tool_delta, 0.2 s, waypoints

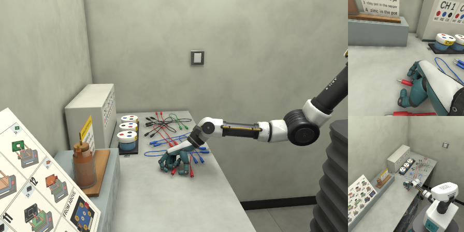R -5 515 819, -15 88 -46, -95 0 32, 25, tips 17 19 107, 16 75 107, 6 43 73, -10 40 65, -21 39 59. Base. Camera 512, 0 33 95, 100 0 0

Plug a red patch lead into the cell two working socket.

R499498502500500500493t500504500i501494500m500500501r500500501l500500500 B500500500
